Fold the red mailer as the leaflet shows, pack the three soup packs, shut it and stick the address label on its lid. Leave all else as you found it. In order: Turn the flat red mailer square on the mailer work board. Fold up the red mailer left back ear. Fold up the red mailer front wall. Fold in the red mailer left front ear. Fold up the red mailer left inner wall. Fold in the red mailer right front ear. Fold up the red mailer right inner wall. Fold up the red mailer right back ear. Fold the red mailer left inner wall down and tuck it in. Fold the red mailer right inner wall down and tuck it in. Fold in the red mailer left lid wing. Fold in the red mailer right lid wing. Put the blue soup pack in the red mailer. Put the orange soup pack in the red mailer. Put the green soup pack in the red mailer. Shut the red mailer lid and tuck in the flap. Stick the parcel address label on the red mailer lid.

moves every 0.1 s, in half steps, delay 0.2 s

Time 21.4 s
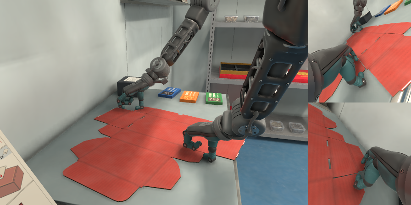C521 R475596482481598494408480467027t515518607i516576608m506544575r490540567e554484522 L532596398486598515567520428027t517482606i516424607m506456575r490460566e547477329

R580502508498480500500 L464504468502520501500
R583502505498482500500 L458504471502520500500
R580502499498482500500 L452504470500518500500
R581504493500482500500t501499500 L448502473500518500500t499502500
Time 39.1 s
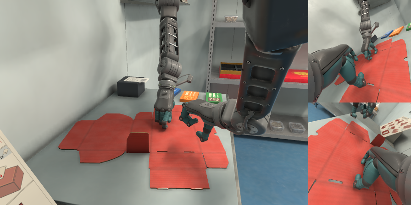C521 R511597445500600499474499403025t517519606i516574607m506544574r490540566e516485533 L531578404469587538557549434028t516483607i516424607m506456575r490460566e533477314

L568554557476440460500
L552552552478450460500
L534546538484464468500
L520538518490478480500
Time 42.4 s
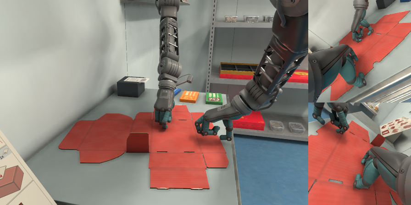C521 R511597445500600499474499404025t517519606i516574607m506544574r490540566e516485533 L547593418489599503596511474028t516482606i516424607m506456575r490460566e560484347

L470462496t500501500
L462464496
L452472496e490496476
Ri497514505 L448482496e484502482
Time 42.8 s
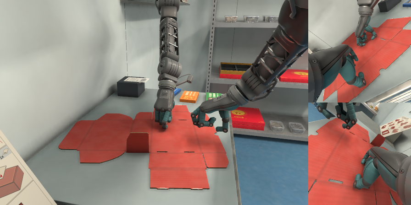C521 R511597445500600499474499404025t517519606i516574607m506544574r490540566e516485533 L543585418490599503596511474027t516482606i516424607m506456575r490460566e562481341

L444492496
L448500498
L452510496
L454518496
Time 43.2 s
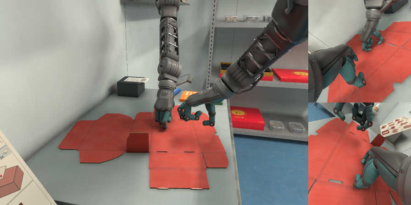C521 R511597445500600499474499404025t517519606i516574607m506544574r490540566e516485533 L532581418490599503596511474028t516483606i516424607m506456575r490460566e559481337

L460524496
L470526496
L478524496
L488520496
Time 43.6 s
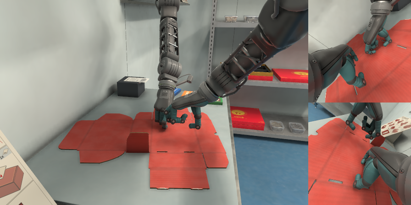C521 R511597445500600499474499404025t517519606i516574607m506544574r490540566e516485533 L522584418489599503596511474028t516483606i516424607m506456575r490460566e556483338

L494510496
hold
hold
hold
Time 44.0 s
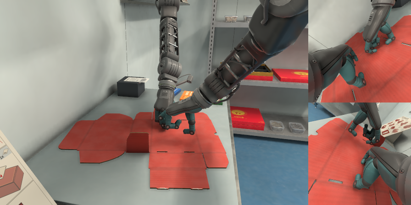C521 R511597445500600499474499404025t517519606i516574607m506544574r490540566e516485533 L518589418489599503596511474028t516483606i516424607m506456575r490460566e553485340

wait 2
L504502494
hold
L502500494
hold
Rt503494504
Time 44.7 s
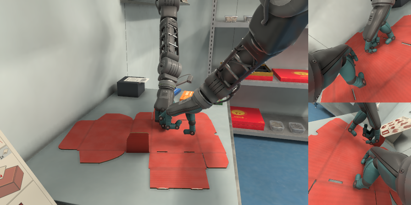C521 R511597445500600499474499404025t517519606i516574607m506544574r490540566e516485533 L518589418489599503596511474028t516483606i516424607m506456575r490460566e554485340

L502498496
L502476496
Ri498514506 L508454496
Ri498513506 L536458496
L568474497498500500500e522484490
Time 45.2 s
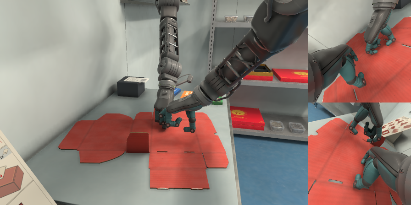C521 R511597445500600499474499404025t517519606i516574607m506544574r490540566e516485533 L519585418489599503596511474028t516483606i516424607m506456575r490460566e554484338

L590488497
L596498497
Rt503495503 L600502497
L594508497
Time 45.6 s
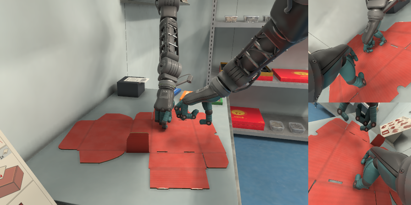C521 R511597445500600499474499404025t517519606i517574607m506544574r490540566e516485533 L533580418490599503596511474028t516483606i516424607m506456575r490460566e559480336

L570534497
L540564496
Rt503496503 L514566496
L504552496500502500500
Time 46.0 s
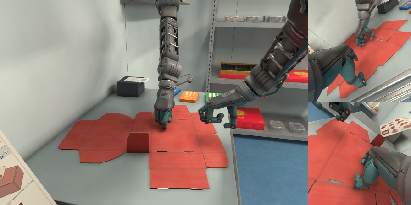C521 R511597445500600499474499404025t517519606i517574607m506544574r490540566e516485533 L550585418489599502596511474028t516483606i516424607m506456575r490460566e564479341

Ri497514505 L502538496
L500528496
L502516496
hold
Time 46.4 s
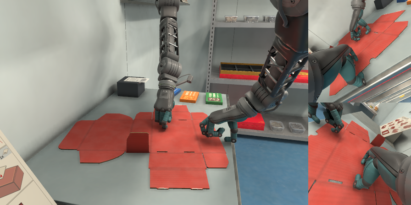C521 R511597445500600499474499404025t517519606i516574607m506544574r490540566e516485533 L551596417489599503596512474028t516483606i516424607m506456575r490460566e561484350

hold
L492502496e490506498
L482502496
L476502494t501501500
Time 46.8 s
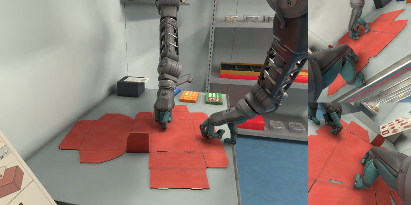C521 R511597445500600499474499404025t517519606i516574607m506544574r490540566e516485533 L552597418489599503596511474027t515482606i516424607m506456575r490460566e561485351

L478502494
hold
Rt503497503
Lt500499500
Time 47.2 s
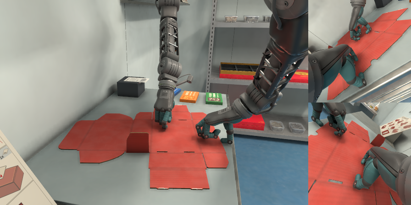C521 R511597445500600499474499404025t517519606i516574607m506544574r490540566e516485533 L548597418490599503596511473029t517484607i516424607m506456575r490460566e559485349

Rt504497502
hold
Lt500498499
Lt499498499
L490496496
L492490496t499498499
L500492496
L508500496t499497498
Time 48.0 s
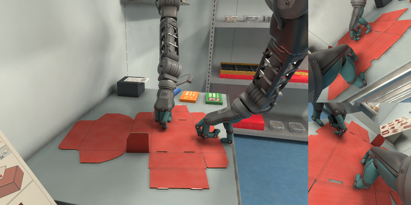C521 R511597445500600499474499403025t517519606i516574607m506544574r490540566e516485533 L548596418490599503596511473029t517484607i516424607m506456575r490460566e559485349

L510506496t498497498
L506508496
L498506496t499500500
L492504496
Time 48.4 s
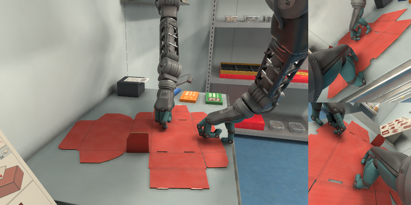C521 R511597445500600499474499403025t517519606i516574607m506544574r490540566e516485533 L549596417489599503596511473026t516481606i516424607m506456575r490460566e560485350

L490502496t500501500
Ri498513506 L492500496t500501500
L492498496t500501500
L494496496
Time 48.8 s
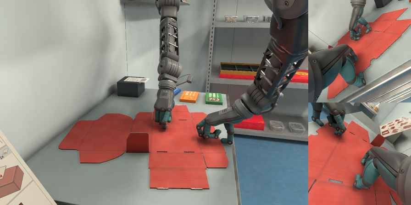C521 R511597445500600499474499403025t517519606i516574607m506544574r490540566e516485533 L549597417489599503596511474027t516482606i516424607m506456575r490460566e559485350

L494490496
L494484498
L492478498
L488472496t499498499
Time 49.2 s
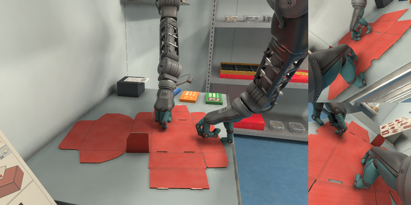C521 R511597445500600499474499403025t517519606i517574607m506544574r490540566e516485533 L548595417489599503596511473029t516484607i516424607m506456575r490460566e560485349

Rt503498502 L482466496
Ri497513506 L474462498
R502530504 L464460500t499497498e498490468
L452460498
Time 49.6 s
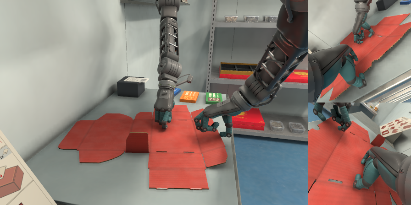C521 R511597445500600499474499404025t517519606i516574607m506544574r490540566e516485533 L546589417489599503596511473030t516485608i516424607m506456575r490460566e561482344

L440468498t499496497
L432480499
L428494499t499495498
L428510497
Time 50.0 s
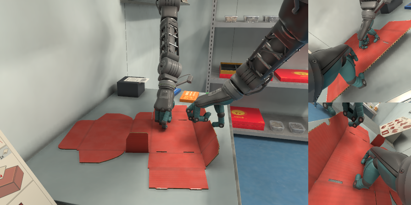C521 R511597445500600499474499404025t517519606i516575607m506544574r490540566e516485533 L539581418490600503596510473029t516484607i516424607m506456575r490460566e561480338

Ri498512506 L440516496
L448518496t500500499
L456524496
L464528496t500501500
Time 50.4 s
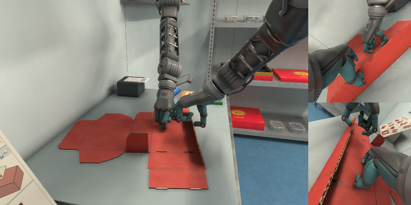C521 R511597445500600499474499404025t517519606i516575607m506544574r490540566e516485533 L526583418489599503596511473025t516480605i516424607m506456575r490460566e558482337

L474526496t500502500
L482522496
L486516494t500503501
hold
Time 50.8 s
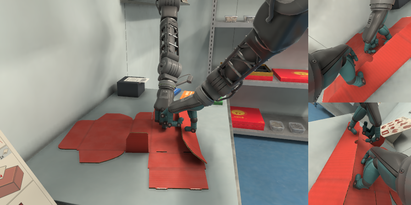C521 R511597445500600499474499404025t517519606i516575607m506544574r490540566e516485533 L520587419489599503596511473025t515480605i516424607m506456575r490460566e555484339

Lt501504501
hold
L492516492t502503501
L492520492t502503501
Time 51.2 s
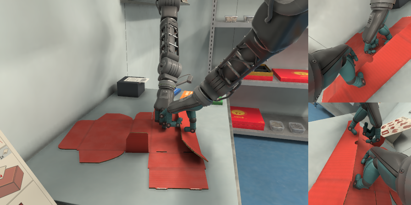C521 R511597445500600499474499404025t517519606i516575607m506544574r490540566e516485533 L519587419490599503596510473027t515482606i516424607m506456575r490460566e555484339

L494524492
Rt504498502 L494524492t502503501
L494522492
L492524490t503504501
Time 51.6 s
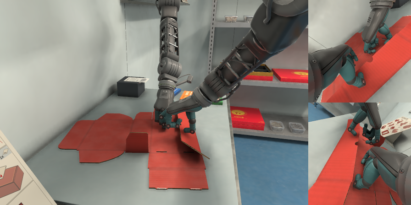C521 R511597445500600499474499404025t517519606i516575607m506544574r490540566e516485533 L519588419490599503596510473027t515482606i516424607m506456575r490460566e555485340

Ri498511506 L492524490
L490526490
hold
hold
Lt503504501
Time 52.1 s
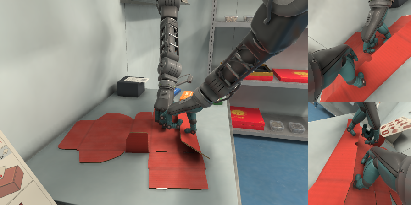C521 R511597445500600499474499404025t517519606i516574607m506544574r490540566e516485533 L520589419491600503596509473028t516482606i516424607m506456575r490460566e555485340

hold
Lt503503501
L498500496500500500500t502503501
L494500494500500502500
L496502492500498508500
L510488492t500499500
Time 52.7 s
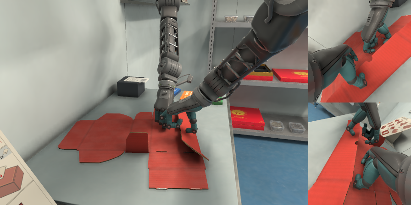C521 R511597445500600499474499404025t517519606i516574607m506544574r490540566e516485533 L520588419493600503596508473031t518486607i516424607m506456575r490460566e555484340

L528474494t498498500
L544470494t497497500
L552472496
L554466496t498498499
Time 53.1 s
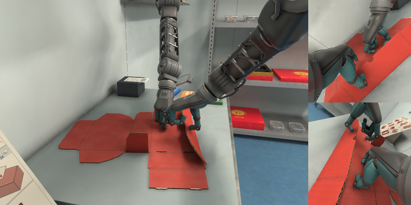C521 R511597445500600499474499404025t517519606i516575607m506544574r490540566e516485533 L523584418490599503596511474030t518485608i516424607m506456575r490460566e557483339

L556458490500506500500t499498499
L560466458500532500500
L561480422498562500500e459458390
L557494396498582500500
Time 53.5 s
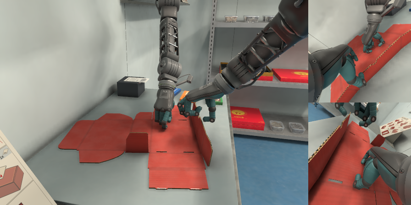C521 R511597445500600499474499403025t517519606i516575607m506544574r490540566e516485533 L535576417490599504595511470028t516483607i516424607m506456575r490460566e562478335

L553504388500592498500
Ri498510506 L543524384500596498500
L531542384500592498500
L521554394500582498500
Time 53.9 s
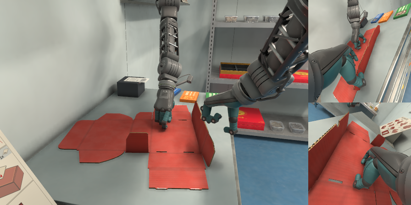C521 R511597445500600499474499403025t517519606i516575607m506544574r490540566e516485533 L547575395493599508560511420028t516483607i516424607m506456575r490460566e550468311

L517556406498574496500
L503558432498554496500
L486560464498528498500
L484544490500510498500
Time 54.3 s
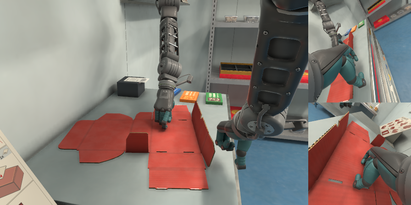C521 R511597445500600499474499403025t517519606i516574607m506544574r490540566e516485533 L551586375499599510506510401028t516482607i516424607m506456575r490460566e531465302

L492520498
hold
hold
L498500496
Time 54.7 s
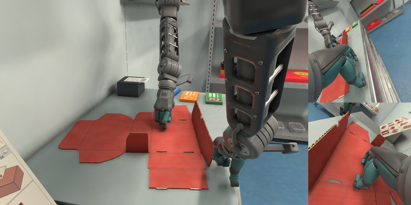C521 R511597445500600499474499403025t517519606i516574607m506544574r490540566e516485533 L549594372501599510498510401028t516482607i516424607m506456575r490460566e522470305

L480500496
L458500498
L446498498e464496498
L446498498500500502500e462496498
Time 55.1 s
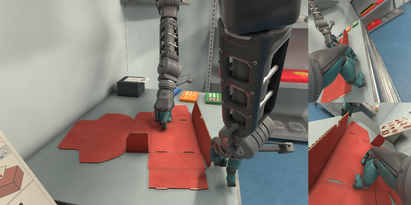C521 R511597445500600499474499403025t517519606i516574607m506544574r490540566e516485533 L545594372501599510498510401028t516482607i516424607m506456575r490460566e521470305

L444500500e464498500
L446500502m500500499e466498500
L446500510e468500504
L450500518e472504506
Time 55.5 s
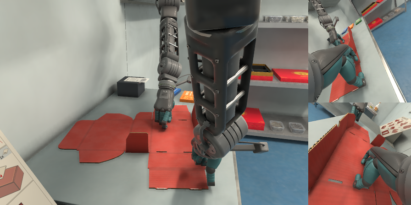C521 R511597445500600499474499403025t517519606i516574607m506544574r490540566e516485533 L533594373500599510498510401028t516482607i517424607m506456575r490460566e514469305

L456498530e478506510
Ri498510506 L462498536m500500501e486510512
L472500544e496514514
L484500550i499500501e508520516
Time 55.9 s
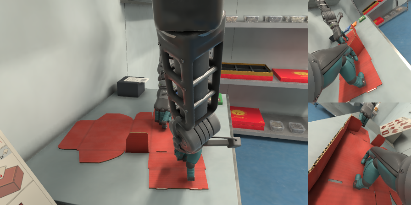C521 R511597445500600499474499403025t517519606i516574607m506544574r490540566e516485533 L523594379500599510498510401028t516482607i517424607m506456574r490460566e508470306

L498500550e522520516
L508500552
L520502548
L530502544
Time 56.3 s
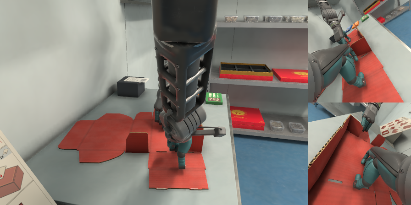C521 R511597445500600499474499403025t517519606i516574607m506544574r490540566e516485533 L520594390500599510498510401028t516482607i516424608m506456575r490460566e509474310

L536500532i499500499
L534500520
L502500494
L470500468
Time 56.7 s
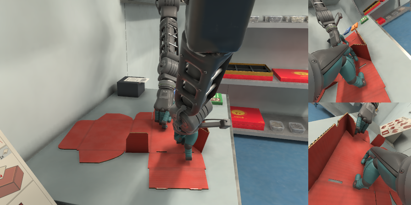C521 R511597445500600499474499403025t517519606i516574607m506544574r490540566e516485533 L526594399500599510498510401027t516482607i516424608m506456575r490460566e520478313

L460500444
Rt503499502 L473498432
L489494422i499500500
L499490416i500499500
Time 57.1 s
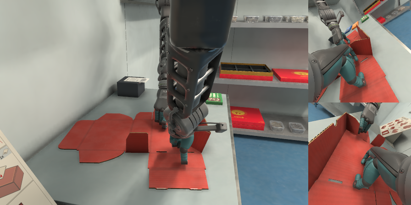C521 R511597445500600499474499403025t517519606i516574607m506544574r490540566e516485533 L521594392499599510498510401028t516482607i516424608m506456575r490460566e514476311

L497492408i500499500
L485498406i500501500
Ri498509506 L481508420502500498500i500501500
L488514444
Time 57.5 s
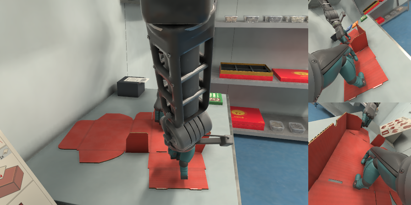C521 R511597445500600499474499404025t517519606i516574607m506544574r490540566e516485533 L519592374499599510498510401028t516482607i516423608m506456575r490460566e505468305

L494520472
L500522490
L500516498
L502506496
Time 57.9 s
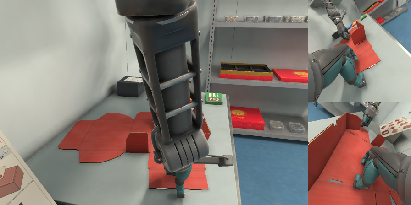C521 R511597445500600499474499404025t517519606i516574607m506544574r490540566e516485533 L517596365500599511498511401027t516482607i516424608m506456575r490460566e500466305

hold
hold
L498502504500502500500t500501500
L496502512
L496502518t500501500
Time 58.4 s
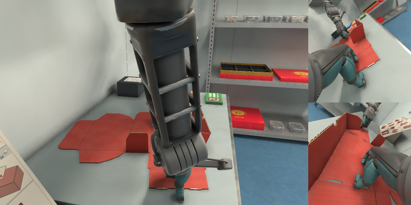C521 R511597445500600499474499404025t517519606i516574607m506544574r490540566e516485533 L517597365500599511498511401027t516482606i516424608m506456575r490460566e500468307

L500502516
L502502510
hold
L502504504
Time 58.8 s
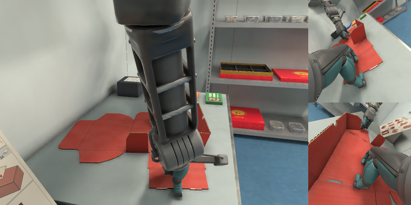C521 R511597445500600499474499404025t517519606i516574607m506544574r490540566e516485533 L516597368500599511497511401029t516484607i516424608m506456575r490460566e499468307

Lt500499499
Lt500498499
hold
L502502504
L502496504
L502488504e492494498
L502492496t500498499
Ri498510506 L502500490
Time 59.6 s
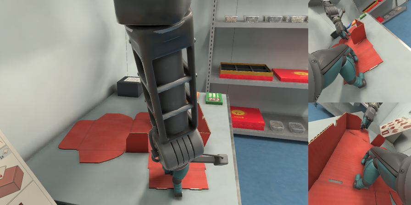C521 R511597445500600499474499404025t517519606i516574607m506544574r490540566e516485533 L516597367500599510497510401028t516483607i516424608m506456575r490460566e500468307

Rt504500502 L502508490
L502510492
L502506500t500501500
L502502506
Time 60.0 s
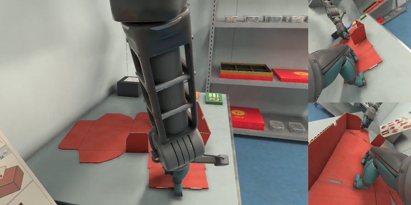C521 R511597445500600499474499404025t517519606i516574607m506544574r490540566e516485533 L516596367500599511497511401026t516481606i516424608m506456575r490460566e498468307

L502502506t500502501
L502502504
L502500504
L502496502
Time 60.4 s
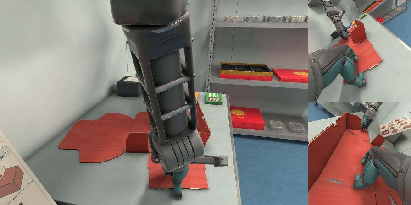C521 R511597445500600499474499403025t517519606i516574607m506544574r490540566e516485533 L516597367500599511497511401027t516482606i516424608m506456575r490460566e499468308

L502490502
L502484502
L502478504
L502472508t500498499
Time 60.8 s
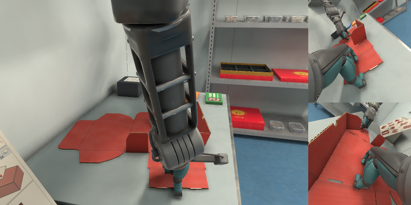C521 R511597445500600499474499403025t517519606i516574607m506544574r490540566e516485533 L516596368500599511497511401029t516484607i516424608m506456575r490460566e499468307

L502464516
L502460526t500497498
L502460538
L502462548
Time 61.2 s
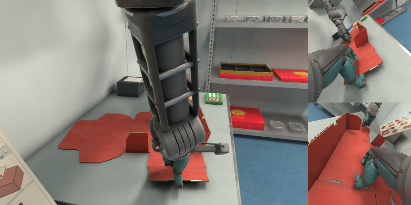C521 R511597445500600499474499403025t517519606i516574607m506544574r490540566e516485533 L516590369500599510497510401030t516485607i516424608m506456575r490460566e500464304

L502470552t500497498
L502482548
L502502516t500497499
L502522476
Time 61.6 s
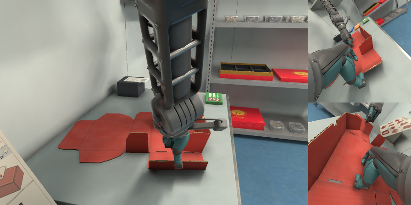C521 R511597445500600499474499404025t517519606i516574607m506544574r490540566e516485533 L516582376500600510497510401029t516484607i516424608m506456575r490460566e504461300

L500532446
L500538438
L500548450t500501500
L500552470t500502501e482532530
